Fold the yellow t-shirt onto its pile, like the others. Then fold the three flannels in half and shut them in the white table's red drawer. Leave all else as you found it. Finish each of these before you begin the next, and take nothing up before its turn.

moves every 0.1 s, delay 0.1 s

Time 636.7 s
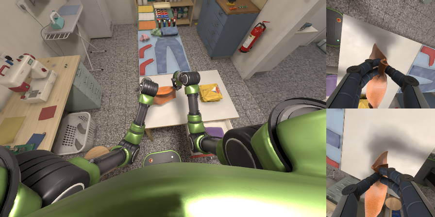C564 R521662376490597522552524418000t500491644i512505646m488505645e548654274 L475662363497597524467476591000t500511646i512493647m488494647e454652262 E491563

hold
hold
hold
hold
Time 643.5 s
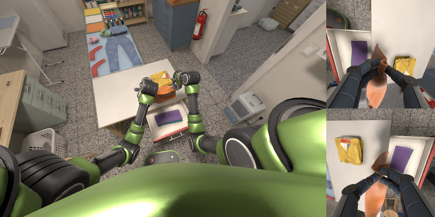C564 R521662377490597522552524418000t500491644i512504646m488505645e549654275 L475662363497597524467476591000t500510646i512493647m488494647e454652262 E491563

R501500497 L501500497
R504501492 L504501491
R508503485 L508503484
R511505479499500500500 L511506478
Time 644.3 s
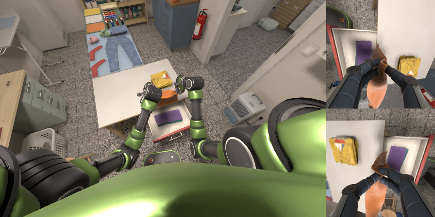C564 R526665368490597521552524418000t500491644i512504646m488505645e550655267 L480664354497597524467477592000t500510646i512493647m488494647e453653257 E491563

R516511471 L516512471
R516512471499500500500 L516513470498499500500
R516513471498500500500 L515514470
R515515472 L515515472
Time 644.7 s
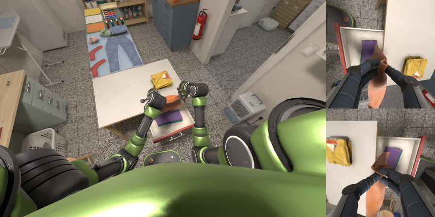C564 R532669359490597520552523418000t500491644i512504646m488505645e552656257 L485668345497597522466478591000t500510646i512493647m488494647e452655250 E491563

R515516473498500499500 L514517473499500499500
R513518475 L513519475498500499500
R512519477 L512520476
R510521478499500499500 L511522478
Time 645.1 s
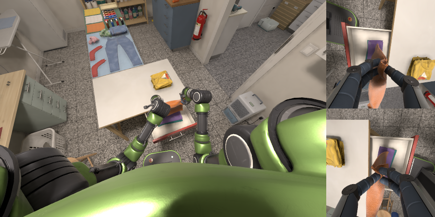C563 R536674351490598519552521417000t500491644i512504646m488505645e552656248 L490674337498598521466480592000t500510646i512493647m488494647e450656245 E491563

R510523479498500499500 L510523479498500499500
R509525480 L509525480
R509526481 L508526482
R507526485499500499500 L507527485498500499500
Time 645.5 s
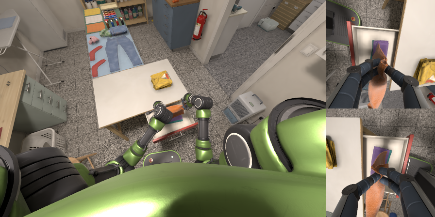C563 R540681345491598517552519417000t500491644i512504646m488505645e552655239 L493682331498598519465481592000t500510646i512493647m488494647e447656241 E491563

R505527488 L505526488
R502527494499500500500 L503526494
R500526500499500500500 L500526499
R498525506 L497525506
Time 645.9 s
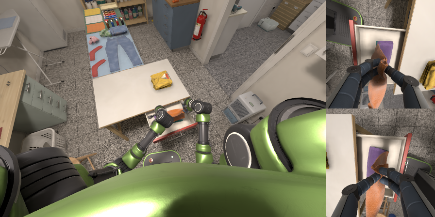C563 R541690342492598516552518417000t500491644i512504646m488505645e551654234 L495690328499598518465483592000t500510646i512493647m488494647e445656239 E491563

R496524511 L495525511
R494524514 L494524514
R494524515501500500500 L494525515
R494524516 L494525516501500501500
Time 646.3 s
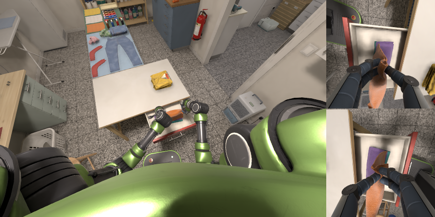C563 R540698346492598515552517417000t500491644i512504646m488505645e552655236 L493698331499598517465483592000t500510646i512493647m488494647e445656239 E491563

R494524516502500500500 L494524516502500501500
R493524517502500500500 L493524517
R493524517502500501500 L493523518502500500500
R492523519502500501500 L493523519502500500500
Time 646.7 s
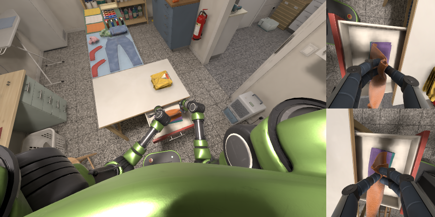C563 R538706351491598517552519417000t500491644i512504646m488505645e552655240 L491706337498598519465482592000t500510646i512493647m488494647e447656241 E491563

R493522519502500501500 L492523519502500500500
R492522519502500500500 L492522519502500500500
R493521519502500500500 L492521519502500501500
R492520519502500500500 L493520519502500501500
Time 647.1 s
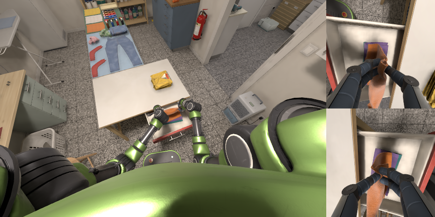C563 R536714357491598518552520417000t500491644i512504646m488505645e552656246 L489714343498598520465480592000t500510646i512493647m488494647e448656244 E491563

R493519519 L493520518502500501500
R493518518502501501500 L493518518502500500500
R493517518 L493518518502500500500
R493516517502500501500 L493516517
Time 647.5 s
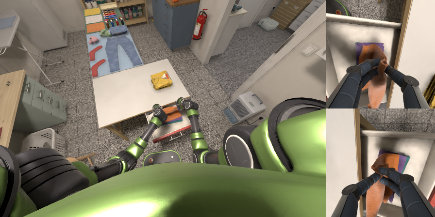C564 R534720364490598520552522417000t500491644i512504646m488505645e552656252 L487720349497597522465478591000t500510646i512493647m488494647e450655248 E491563

R493515516 L493515517
R494514515 L494514515501500500500
R495512513501500500500 L495512514
R496508510 L496508509
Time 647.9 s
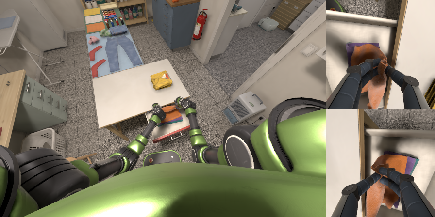C564 R532725369490597521552523418000t500491644i512504646m488505645e552656258 L485725355497597523465477591000t500510646i512493647m488494647e452654252 E491563

L497504504501500500500
L499501501
hold
R500499499
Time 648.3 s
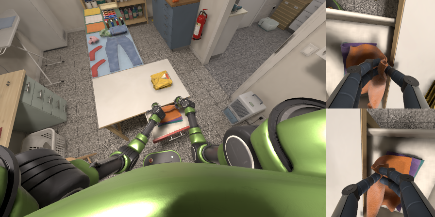C564 R531727371490597522552524418000t500491644i512504646m488505645e552656261 L484727357497597524465477591000t500510646i512493647m488494647e453654254 E491563

hold
R500500499
R500503499 L500503499
R501507498 L500507498
R502511497 L501512497
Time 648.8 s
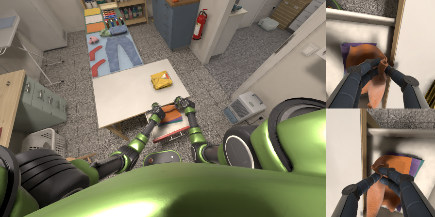C564 R531727371490597522552524418000t500491644i512504646m488505645e552656261 L484727357497597524465477591000t500510646i512493647m488494647e453654254 E491563

R502514496 L501514495
R502515495499500499500 L502515495499500500500
R502515494498500499500 L502515494498500500500
R502514493496500499500 L502514493496500500500
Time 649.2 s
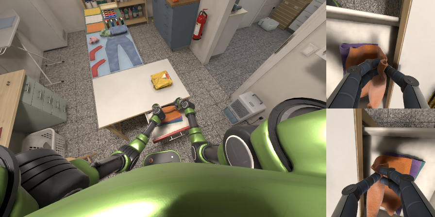C564 R532732371490597521552524418000t500491644i512504646m488505645e552656262 L485732356497597524465477591000t500510646i512493647m488494647e453654255 E491563

R503513491495500499500 L502513491495500499500
R503512490494500498500 L503511490494500498500
R503511489494500498500 L503511490494500498500
R503511489493500498500 L503510489493500498500
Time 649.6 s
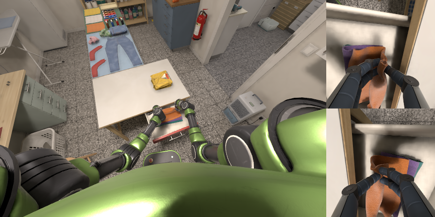C564 R532736368491598517552519417000t500491644i512504646m488505645e552656263 L485736354497598519465482592000t500510646i512493647m488494647e454653256 E491563

R503510489493500498500 L503511489493500498500
R503510490493500497500 L503510490492500497500
R503509490492500497500 L503510490492500497500
R503509492492500497500 L502509491492500497500
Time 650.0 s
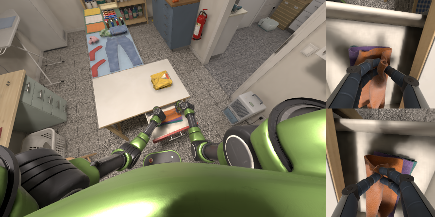C564 R534740365493599509552511415000t500491644i512504646m488505645e551656264 L487740350500599511465490593000t500510646i512493647m488494647e455653258 E491563

R502508493493500498500 L502508493493500498500
R502508494493500498500 L502507495493500498500
R501508495493500498500 L501507495494500498500
R501507496494500498500 L500507496494500498500
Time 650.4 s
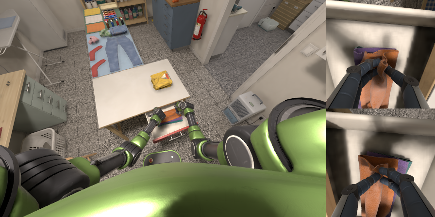C564 R535743362496600501552503415000t500491644i512504646m488505645e551655267 L488743348502600503465498593000t500510646i512493647m488494647e456652260 E491563

R500506497495500498500 L500507497495500498500
hold
hold
R500500499
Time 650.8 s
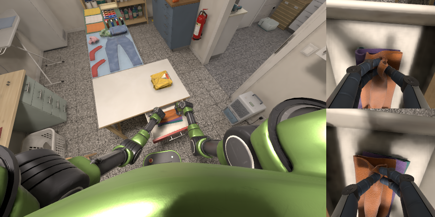C564 R535745361498600495552497415000t500491644i512504646m488505645e551655270 L488745347504600497464504593000t500510646i512493647m488493647e456651262 E491563

hold
hold
hold
R499499499501500501500 L499499499502500501500
R499498499505500502500 L499498499505500502500
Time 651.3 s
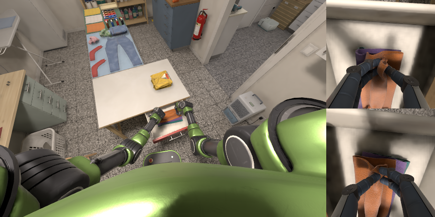C564 R535745361498600495552496415000t500491644i512504646m488505645e551655270 L488745347505600497464505593000t500510646i512493647m488493647e457651263 E491563

R500497499508501503500 L499497499509501503500
R500495499512501504500 L499496500512501504500
R499495500514502505500 L499496501515500505500
R498495501517502506500 L499496502517500506500
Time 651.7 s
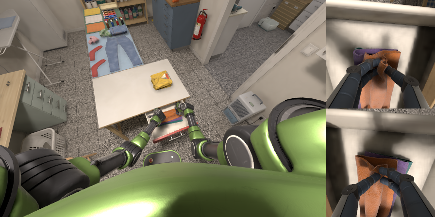C564 R535745361495600503552506415000t500491644i512504646m488505645e551655266 L488745347501600506465495594000t500510646i512493647m488494647e456652259 E491563

R498497502518502507500 L498497504518500506500
R498498503518502506500 L498498504517500506500
R499499504516501506500 L498499505516500505500
R499499504514501505500 L498499505515501505500
